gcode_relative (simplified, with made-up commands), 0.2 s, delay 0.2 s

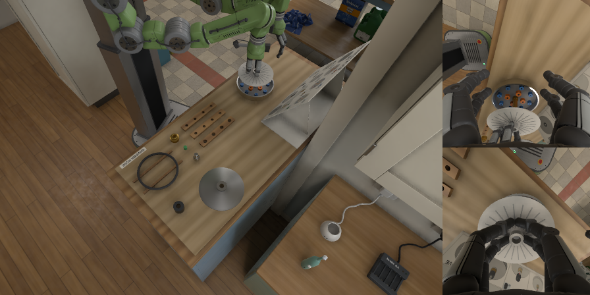R 517 11 1003, -1 -1 -100, -33 94 0, 0, tips 18 -9 145, 18 5 145, -18 20 147, -18 -20 147. L 537 169 994, 0 -14 -99, 100 0 0, 91, tips 18 54 147, 18 -53 147, -18 -54 147, -18 54 146. Base. Camera 726 -828 1835, -18 46 -87, 92 40 2

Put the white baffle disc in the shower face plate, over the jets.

T1 G91 G1 X0.0 Y0.6 Z-2.1 A0.0 B0.0 C0.0 S0.6
T1 M100 (thumb) 0.0 12.5 -5.7
T1 M100 (index) 0.0 -16.4 -10.3
T1 M100 (middle) 0.0 -16.9 -8.4
T1 M100 (ring) 0.0 17.0 -8.5
T2 G91 G1 X-0.3 Y-0.4 Z0.2
